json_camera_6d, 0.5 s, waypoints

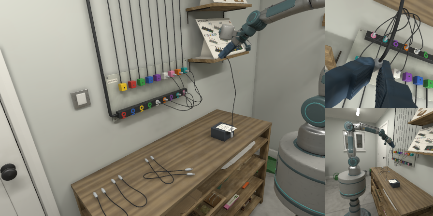R 342 -303 1153, -49 50 71, -66 32 -68, 8. Base. Camera 716, -9 -93 -35
{"arm": {"position": [0.342, -0.303, 1.153], "rotation": [0.567, 0.806, -0.173, -0.660, 0.319, -0.680], "gripper": 0.008}, "base": [0.000, 0.000, 0.000]}

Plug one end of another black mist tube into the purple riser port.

{"arm": {"position": [0.342, -0.303, 1.152], "rotation": [0.565, 0.806, -0.174, -0.661, 0.317, -0.681], "gripper": 0.000}, "base": [0.011, 0.065, -0.001]}
